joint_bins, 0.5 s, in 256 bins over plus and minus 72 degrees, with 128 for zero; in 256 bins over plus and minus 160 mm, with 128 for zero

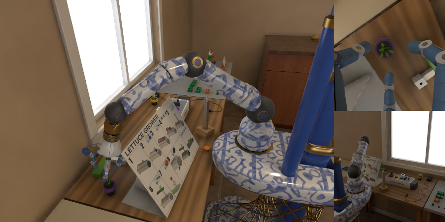R joints -11 49 37 74 -36 49 116, 601 338 126, 25 16 -95, 46 -89 -3, 65, tips 0 -40 147, 35 20 146, -35 20 147. Torso joints 510. Base. Camera 174 867 757, 27 -81 -52, -96 -29 -4

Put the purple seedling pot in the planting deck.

127 130 128 127 127 128 126 117 128 128 128 128 128 128 128 128 128 128 128 128 128
